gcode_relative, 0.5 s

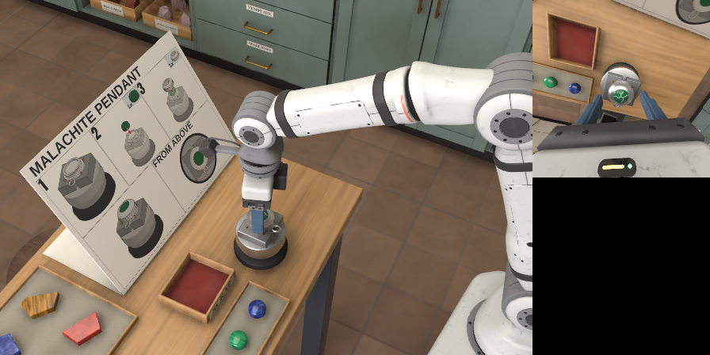R 528 140 123, 0 0 -100, 49 -87 0, 68. Camera 105 712 1039, 38 -53 -76, -81 -59 0

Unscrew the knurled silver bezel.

G91 G1 X0.5 Y0.1 Z-16.1
